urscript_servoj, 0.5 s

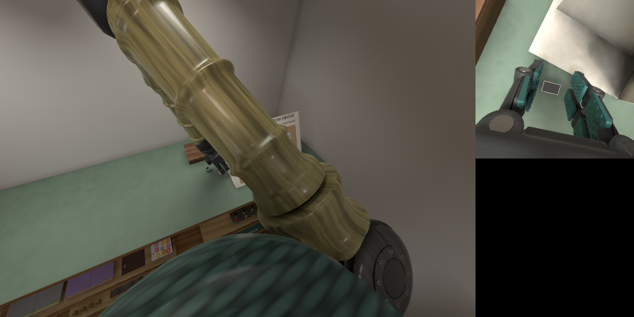R joints 129 -16 -9 118 -3 -12 97, 628 -280 48, 1 -31 -95, -100 -4 0, 44. Torso joints 658. Base. Head -33 48. Camera 116 -43 726, 56 -37 -74, -55 -83 0
servoj([2.2463, -0.2726, -0.1656, 2.0608, -0.0513, -0.2166, 1.6897])
rq_move(154)
set_torso([0.658])
set_base([0.000, 0.000, 0.0000])
set_head([-0.5840, 0.8316])

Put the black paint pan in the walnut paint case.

servoj([2.2146, -0.2776, -0.1727, 2.0477, -0.0511, -0.2010, 1.6861])
set_base([0.000, 0.000, -0.0002])
